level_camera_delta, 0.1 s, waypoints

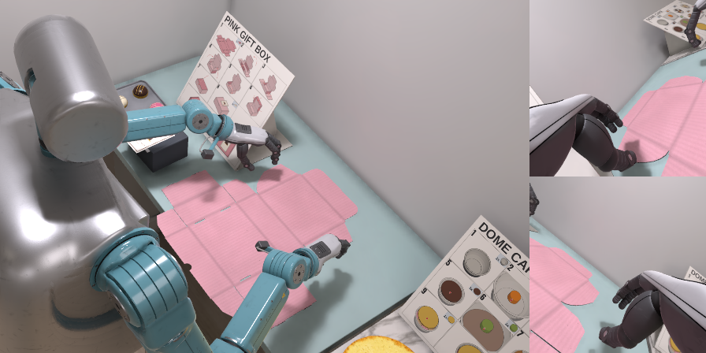R 283 1251 884, 23 92 30, 75 -37 55, 45, tips 15 17 124, 21 77 125, 4 77 125. L 139 1252 1170, 38 92 -3, -91 37 -19, 45, tips 15 -17 124, 21 -76 125, 4 -76 125. Base. Camera 1319, 9 74 67, 99 -11 0

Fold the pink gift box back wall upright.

R507529494499499499499t500500500i500500500m500500500 L505529501500500500501t500500500i500501500m500500500 B500501500
